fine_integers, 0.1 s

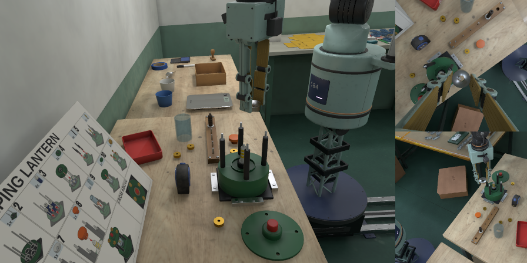R 699 387 222, -1 -1 -100, -90 -44 2, 47. Base. Camera 1050 998 525, -26 -83 -49, -94 33 -6
69878,38722,22187,26507,-16561,-48,4656,0,0,0

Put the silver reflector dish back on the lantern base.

73440,42667,21983,26642,-16636,11,4081,2,-1,-1
